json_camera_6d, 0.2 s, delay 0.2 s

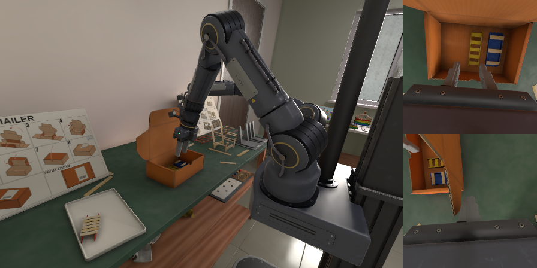R -107 -26 1051, -30 95 -8, -85 -23 48, 0. L -88 77 865, -26 88 40, 53 -22 82, 38. Base. Camera 461, 9 -95 -30
{"right": {"position": [-0.107, -0.026, 1.051], "rotation": [-0.436, -0.209, -0.875, -0.848, -0.230, 0.478], "gripper": 0.000}, "left": {"position": [-0.088, 0.077, 0.865], "rotation": [-0.808, -0.427, 0.406, 0.528, -0.219, 0.820], "gripper": 0.038}, "base": [0.000, 0.000, 0.000]}

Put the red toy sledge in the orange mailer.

{"right": {"position": [-0.107, -0.025, 1.051], "rotation": [-0.437, -0.208, -0.875, -0.848, -0.230, 0.478], "gripper": 0.000}, "left": {"position": [-0.158, 0.097, 0.766], "rotation": [-0.811, -0.420, 0.408, 0.526, -0.217, 0.822], "gripper": 0.038}, "base": [0.000, 0.000, 0.000]}
